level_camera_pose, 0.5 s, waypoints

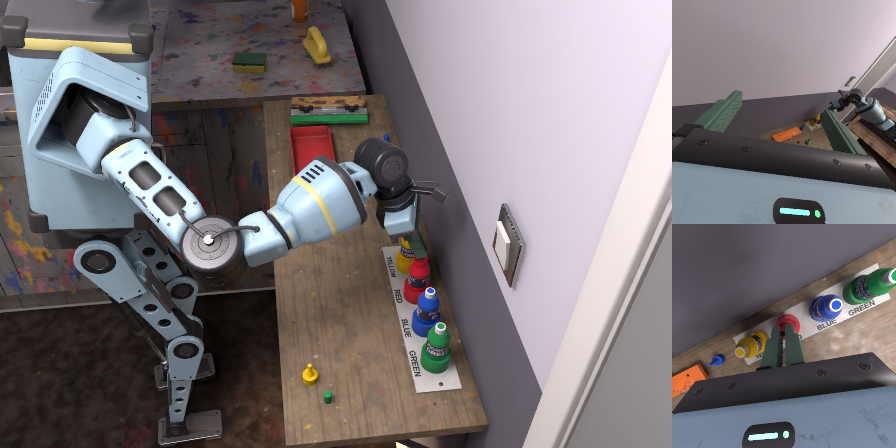R 156 862 874, 39 92 -5, -14 0 -99, 6. L -75 588 1532, 83 11 -55, -53 -14 -83, 110. Base. Camera 1898, 0 68 74, 100 0 0
R539716468539592495486500401006 L481647633583511445447486417110 B500500500

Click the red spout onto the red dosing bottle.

R539714468538592495487500401000 L482646633583511445447487416110
